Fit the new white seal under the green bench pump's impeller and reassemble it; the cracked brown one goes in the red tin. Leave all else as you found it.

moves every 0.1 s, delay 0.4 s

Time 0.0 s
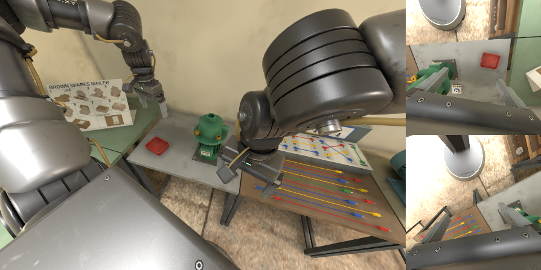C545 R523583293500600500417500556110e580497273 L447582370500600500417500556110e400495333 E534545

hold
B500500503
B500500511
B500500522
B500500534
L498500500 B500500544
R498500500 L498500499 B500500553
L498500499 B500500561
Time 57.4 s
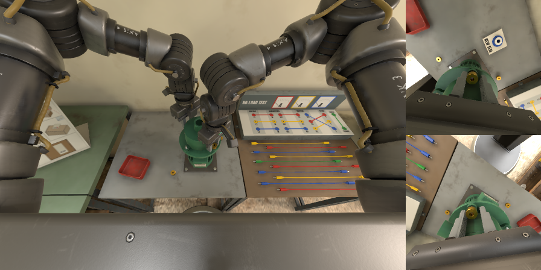C555 R508614320500600500429500429030e563520330 L482614345500600500571500571030e429516328 E500555

R492500495 L509500506
R485500506 L515500495
R489500512 L513500487
R498500512 L503500487
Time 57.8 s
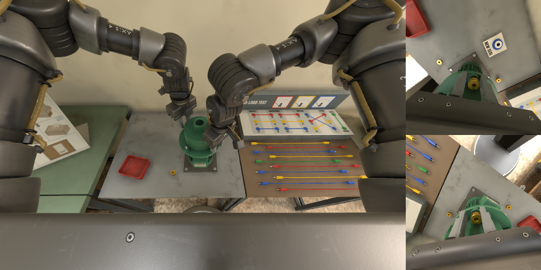C555 R512614317500600500429500429030e566520330 L478614348500600500570500571030e427516328 E500555

R510500505 L492500494
R515500494 L485500505
R513500488e508495499 L488500512
R503500488 L497501512
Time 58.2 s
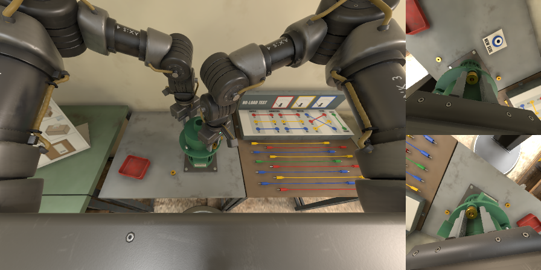C555 R508614320500600500429500429030e563521330 L482614346500600500571500571030e430516328 E500555

R492500495 L509500506
R486500506 L515500494
R489499512 L513499487
R498499512 L503499487
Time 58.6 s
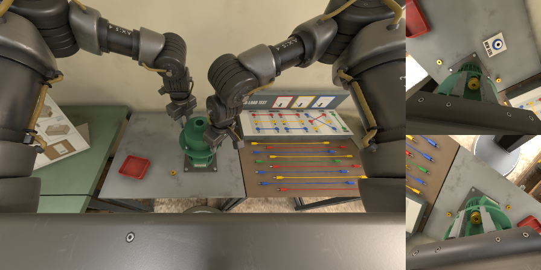C555 R511614316500600500429500429030e565520330 L479614349500600500571500571030e427517329 E500555

R509500506 L492499494
R515500494 L485500506e488497498
R513500488 L487500512
R504500488 L498500512
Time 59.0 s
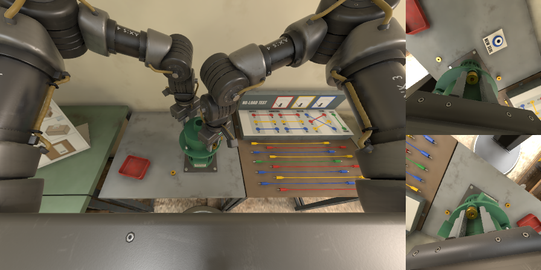C555 R508614320500600500429500429030e562520330 L482614345500600500571500571030e430517329 E500555

R492500495 L510500505
R485500505 L515500495
R489500512 L512500487
R498500512 L503500487
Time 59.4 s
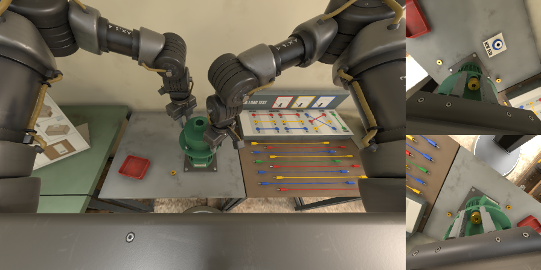C555 R512614317500600500429500429030e566520330 L478614348500600500570500571030e427516328 E500555

R509500506 L492500494
R515500495 L485500506
R513500488 L487500512
R503500488 L497501512
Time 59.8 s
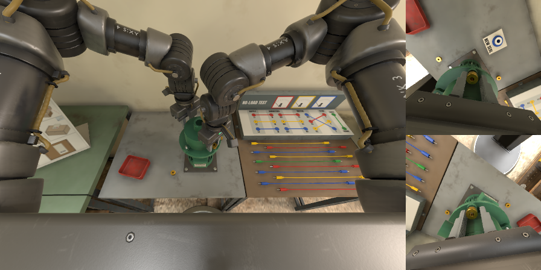C555 R508614320500600500429500429030e562520330 L482614345500600500571500571030e430516328 E500555

R492500494e488496499 L509500506
R486500505 L515500495
R489499513 L512499487
R498499513 L503499487
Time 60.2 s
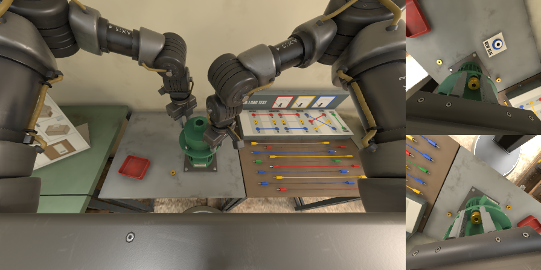C555 R511614317500600500429500429030e566521330 L479614349500600500571500571030e427516328 E500555

R509500506 L492500495
R515500494 L485500506
R513500488 L487500512e494498499
R503500488 L498500512
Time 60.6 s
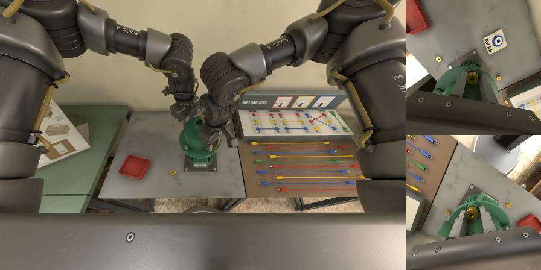C555 R508613320500600500429500429030e562520330 L482614345500600500571500571030e430516329 E500555

R492500495 L509500506
R486500505 L515500494
R489500512 L512500487
R498500513 L503500487
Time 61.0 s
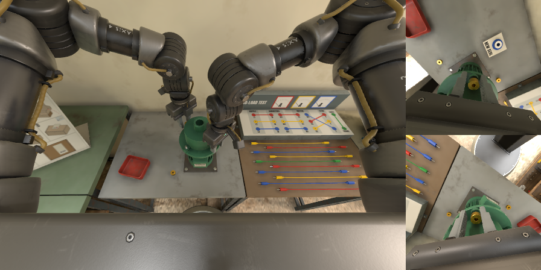C555 R512613317500600500429500429030e566520330 L478614348500600500570500571030e426516328 E500555

R509500506 L492500494
R515500494 L485500505
R513500491 L487500509
R503500494 L497500506
